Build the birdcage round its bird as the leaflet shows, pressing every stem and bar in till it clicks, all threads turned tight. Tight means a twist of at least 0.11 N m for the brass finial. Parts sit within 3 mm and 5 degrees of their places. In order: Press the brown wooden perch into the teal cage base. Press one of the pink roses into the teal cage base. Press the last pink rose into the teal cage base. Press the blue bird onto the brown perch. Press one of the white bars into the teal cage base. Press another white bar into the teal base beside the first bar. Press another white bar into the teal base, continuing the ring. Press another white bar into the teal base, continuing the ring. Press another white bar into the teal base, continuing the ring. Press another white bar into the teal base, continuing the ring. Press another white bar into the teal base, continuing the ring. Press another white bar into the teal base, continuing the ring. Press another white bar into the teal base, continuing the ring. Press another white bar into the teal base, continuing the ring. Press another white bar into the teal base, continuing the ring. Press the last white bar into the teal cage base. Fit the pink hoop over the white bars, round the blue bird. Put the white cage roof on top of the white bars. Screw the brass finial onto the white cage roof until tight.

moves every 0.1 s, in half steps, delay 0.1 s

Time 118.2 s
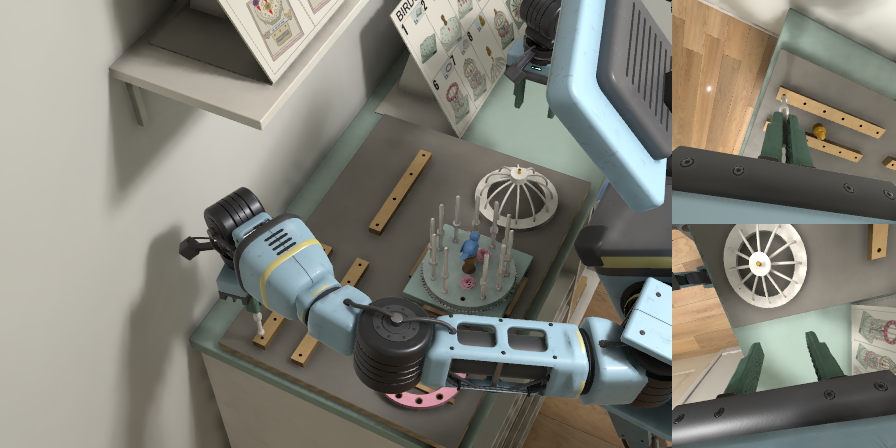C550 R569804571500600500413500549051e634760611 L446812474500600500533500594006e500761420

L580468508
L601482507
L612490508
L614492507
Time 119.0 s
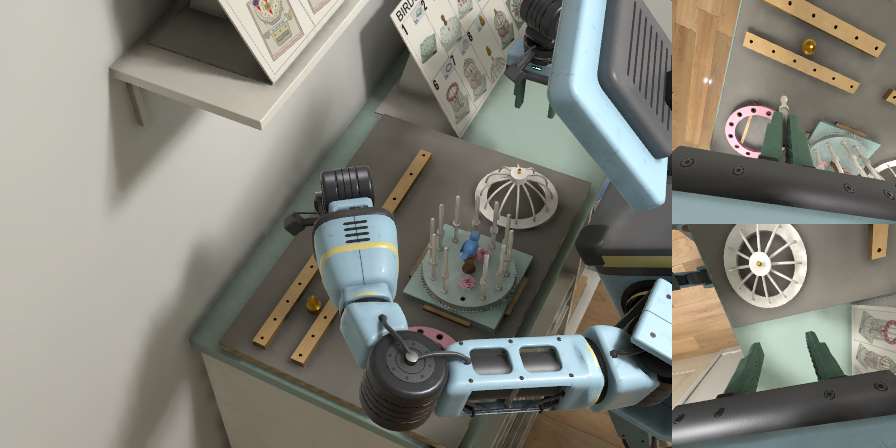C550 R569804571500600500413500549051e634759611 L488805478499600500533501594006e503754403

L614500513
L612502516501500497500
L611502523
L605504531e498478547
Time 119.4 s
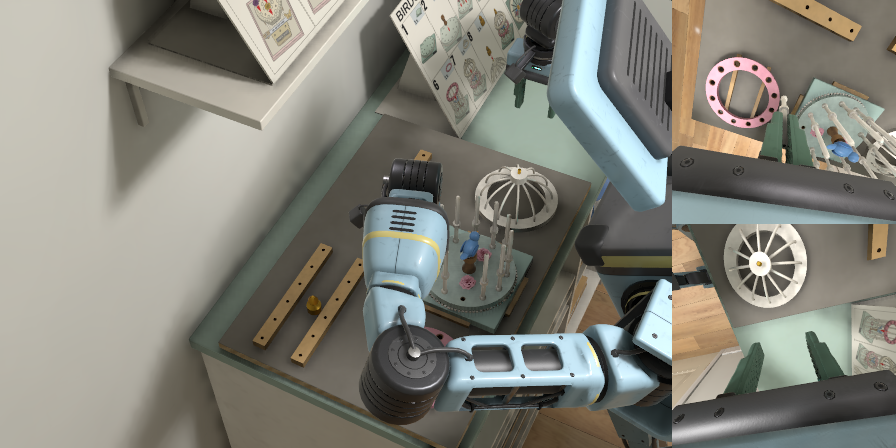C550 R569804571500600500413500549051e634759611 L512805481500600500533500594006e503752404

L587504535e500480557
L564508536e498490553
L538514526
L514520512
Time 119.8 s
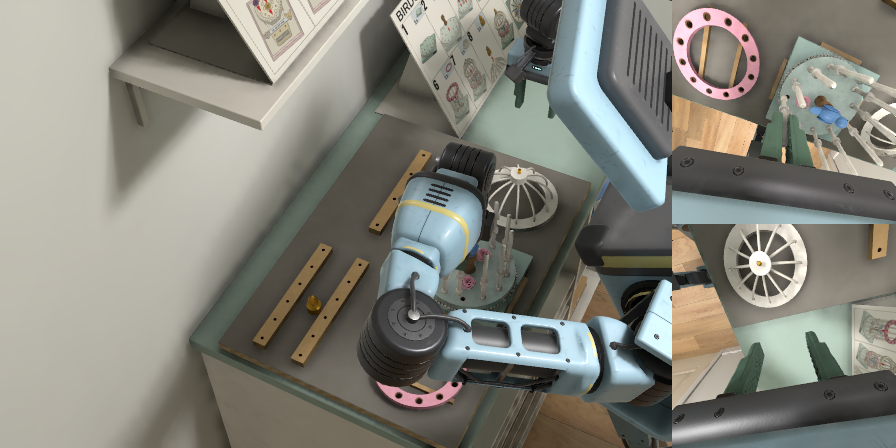C550 R569804571500600500413500549051e634759611 L529806488500600500533500594006e503748415

L503514503
hold
L500500500
hold
hold
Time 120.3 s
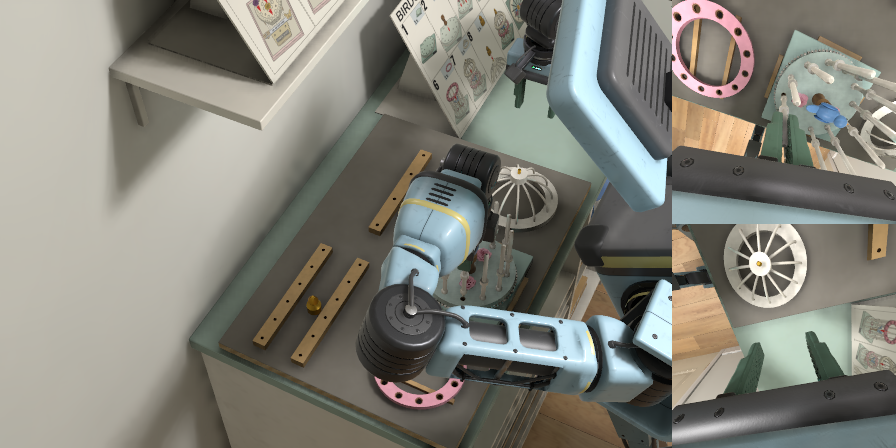C550 R569804571500600500413500549051e634759611 L530809489500600500533500594006e502749417

L497506499
L497514499
L500518500
L500518500
L500516500
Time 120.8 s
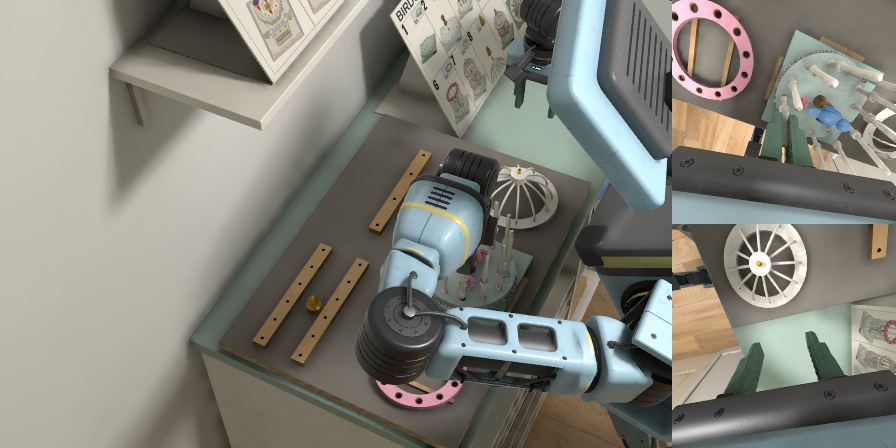C550 R569804571500600500413500549051e634759611 L530811489500600500533500594006e502751417

L500516500
L500514500
L500516500
hold
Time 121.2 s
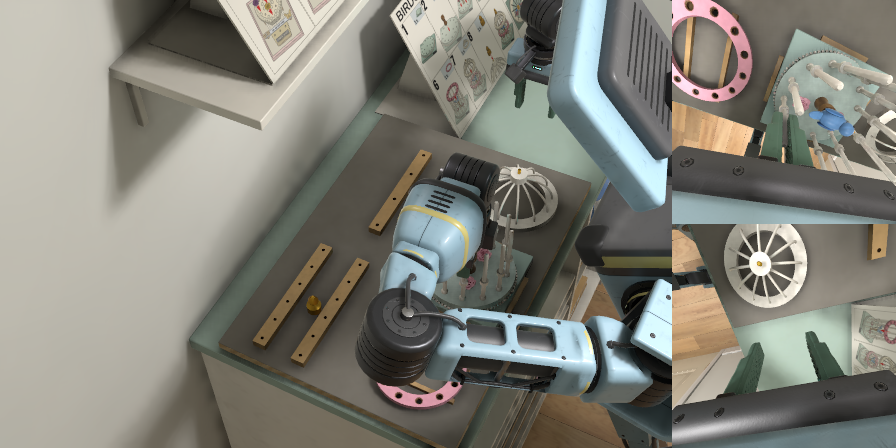C550 R569803571500600500413500549051e634759611 L530813489500600500533500594006e502752418

hold
L500504500
L500496500
hold
L500494500
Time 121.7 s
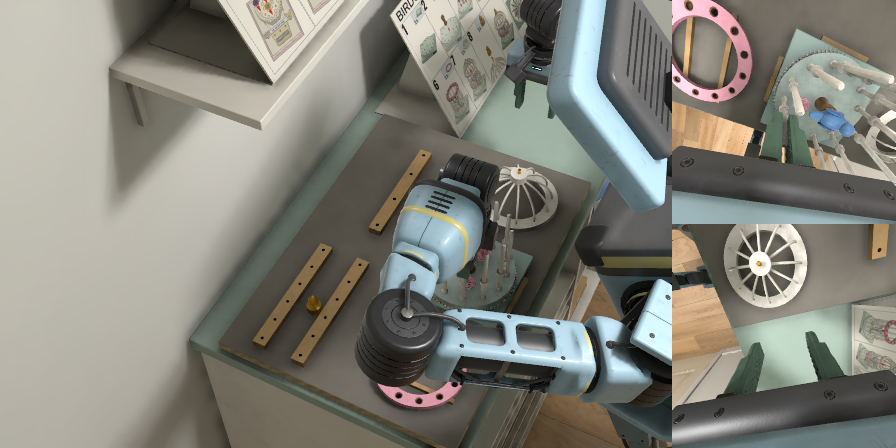C550 R569804571500600500413500549051e634759611 L530813489500600500533500594006e502752418

hold
hold
L500496500500500500511
L500498500
hold
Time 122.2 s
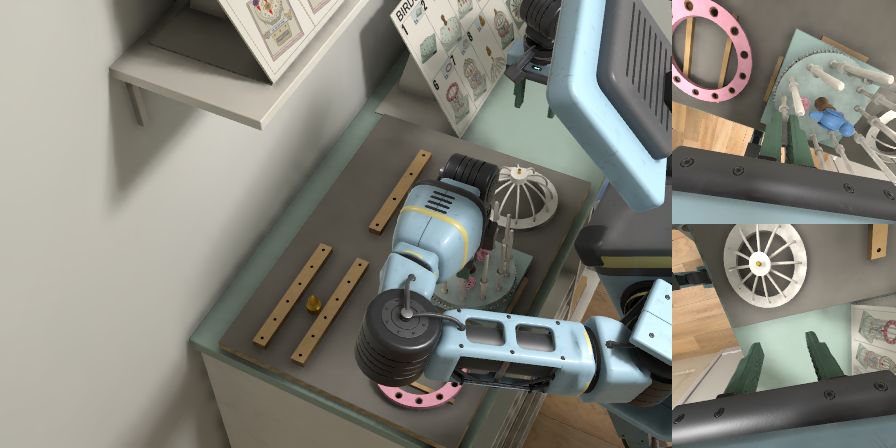C550 R568803571500600500413500549051e634759611 L530813489500600500533500594014e502752417

L500498500
L498482501
L497462499
L494442496e509468489
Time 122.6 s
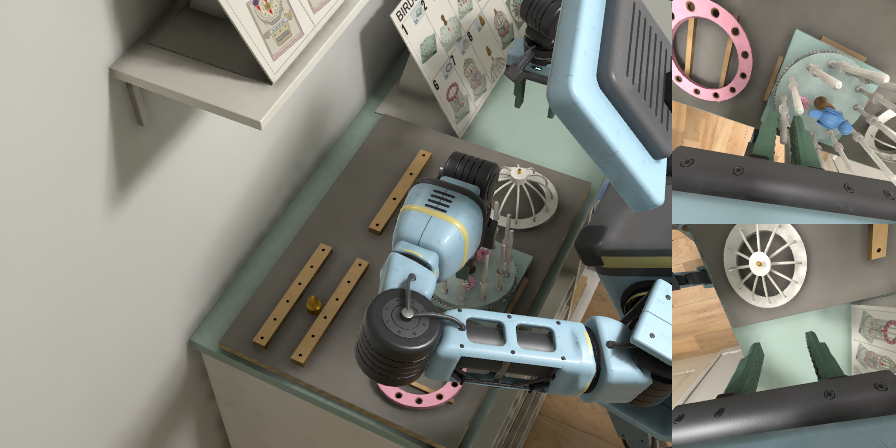C550 R568804571500600500413500549051e634759611 L530811489500600500533500594017e502751417

L489434491e511464482
L476450478
L461478464500498500525
L452518457
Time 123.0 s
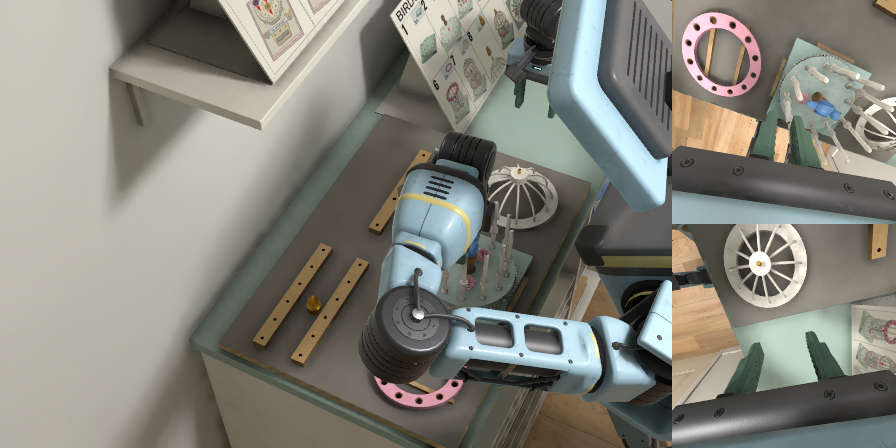C550 R569804571500600500413500549051e634759611 L527799486500600500533500594017e504745413

L454552456
L465576463
L476588472
L486590482e496538482
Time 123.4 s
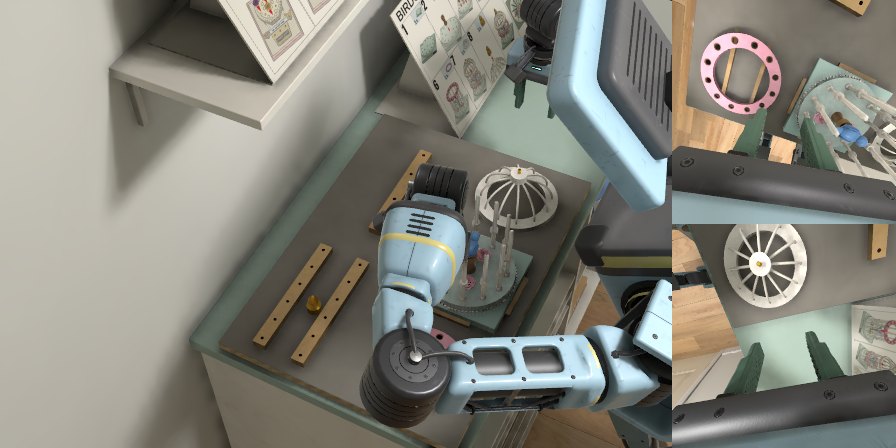C550 R569804571500600500413500549051e634759611 L518808477500600500532500595042e503753402

L492584488
L496566493
L499546496
L499524498
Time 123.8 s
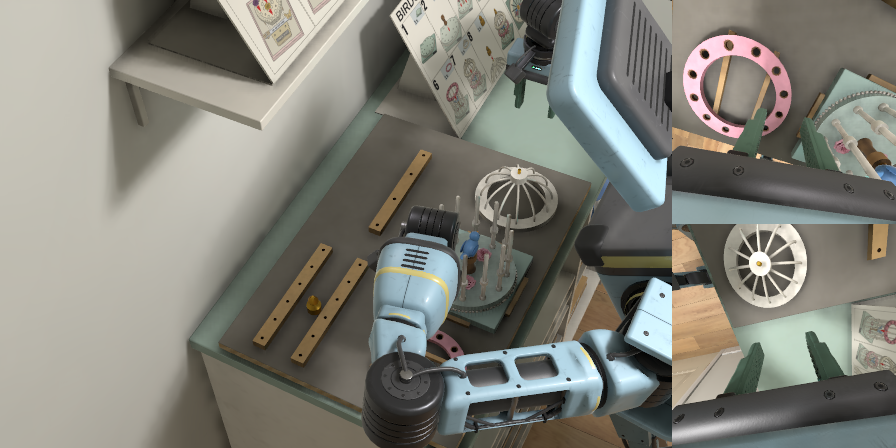C550 R569804571500600500413500549051e634759611 L515826474500600500532500595042e502761399

hold
hold
hold
L500518500
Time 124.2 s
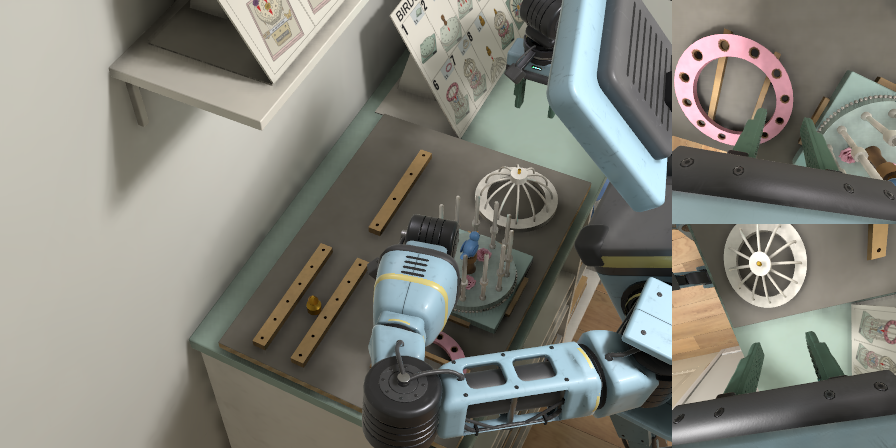C550 R569804571500600500413500549051e634759611 L515829474500600500532500595042e502763399

L500536500
L500540500
L500532500
L500518500
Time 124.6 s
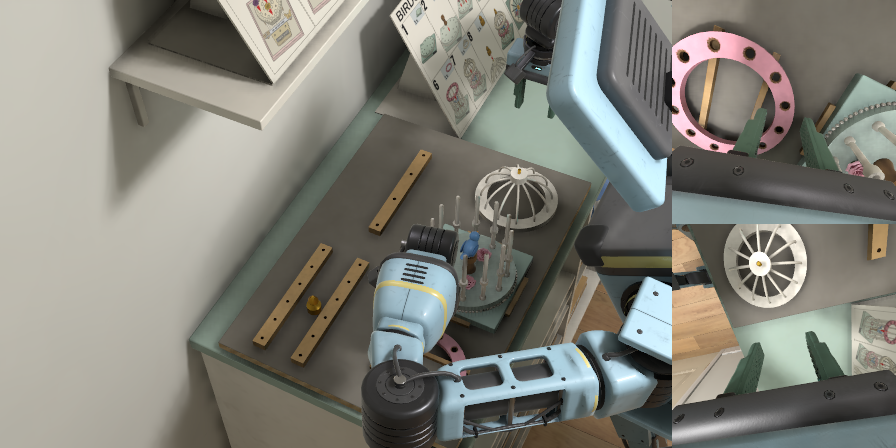C550 R568804571500600500413500549051e634759611 L515836474500600500532500595042e502766400

hold
L500500500
L500500500500500500460
L500500500500500500460
